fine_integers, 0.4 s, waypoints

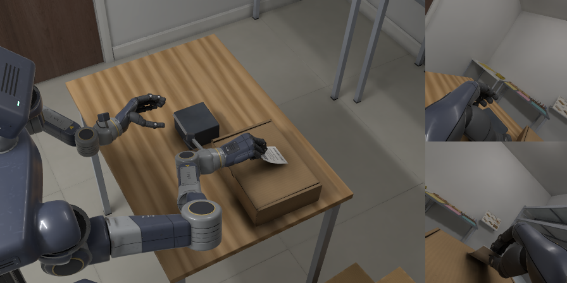R 683 7 139, 74 -2 -67, 67 -4 74, 0, tips 15 40 123, 23 51 125, 6 52 124, -10 43 56, -22 42 51. L 467 236 183, 91 -35 -21, -39 -89 -23, 70, tips 15 -4 125, 21 -89 126, 4 -89 126, -13 -89 122, -28 -91 108. Base. Camera 98 -898 1380, 29 60 -75, 90 -43 0
68272,671,13919,17688,16868,7575,0,1478,3953,12339,2286,5066,12490,583,5199,12407,-1006,4334,5577,-2190,4190,5065,46657,23558,18270,22774,-7107,19189,6989,1531,-389,12461,2140,-8874,12567,383,-8882,12562,-1297,-8919,12159,-2763,-9130,10821,0,0,0

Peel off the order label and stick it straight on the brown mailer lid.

66701,631,11023,17691,16871,7569,0,1500,4642,12122,2188,4634,12322,543,4957,12218,-1018,4360,5562,-2152,4190,5061,46664,23541,18251,22784,-7119,19185,6976,1535,-472,12462,2136,-8892,12566,390,-8878,12562,-1294,-8937,12160,-2753,-9092,10821,-1,29,1
